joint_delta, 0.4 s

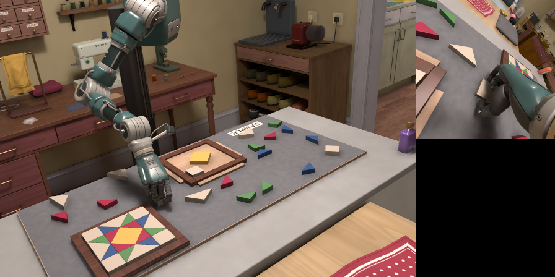R joints -37 23 47 98 33 -49 13, 212 -586 18, 0 0 -100, 68 -74 0, 32, tips 16 14 108, 15 79 110, 6 43 74, -10 40 66, -21 39 60. Torso joints 895. Base. Camera 631 -1502 664, -25 87 -42, 97 23 -9

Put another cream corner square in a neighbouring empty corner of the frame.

R500500500500500500500493t501505498i501496498m500500500r500500500l500500500
